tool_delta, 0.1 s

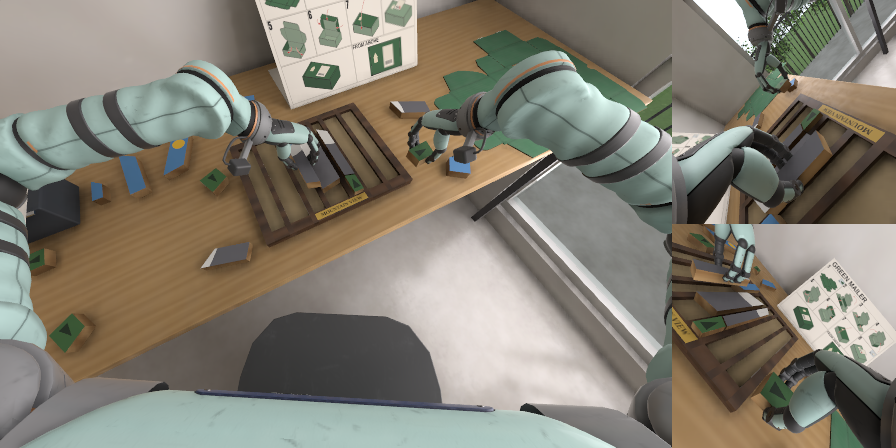R 173 363 323, 0 100 0, -52 0 85, 29, tips 13 19 104, 20 61 105, 6 61 105. L -74 371 305, 6 100 4, -90 7 -44, 21, tips 13 -23 104, 21 -56 105, 5 -56 105. Base. Camera 1239, -1 91 41, 100 1 0

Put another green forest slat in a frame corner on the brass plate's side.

R501500500500500500485t502516496i500492498m499491497 L500501500500500500485t501486496i498506498m500507498 B500500500
